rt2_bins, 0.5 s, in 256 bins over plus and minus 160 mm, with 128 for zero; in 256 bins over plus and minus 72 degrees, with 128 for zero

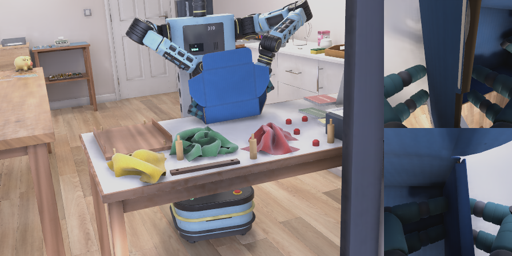R 535 -101 10, 60 -12 -79, -2 -99 14, 4, tips 19 -6 106, 19 14 107, -19 11 106, -19 -9 103. L 466 125 78, 0 -38 -92, 1 -92 38, 50, tips 18 33 117, 19 -33 116, -19 -33 116, -19 33 116. Base. Camera 2248 -412 491, -95 14 -28, 17 98 -7

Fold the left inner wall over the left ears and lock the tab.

0 128 128 128 128 128 128 255 128 128 128 128 128 128 128 128 128 128 128 128 128 174 170 145 128 128 142 128 128 128 128 128 128 128 128 128 128 128 128 128 128 128
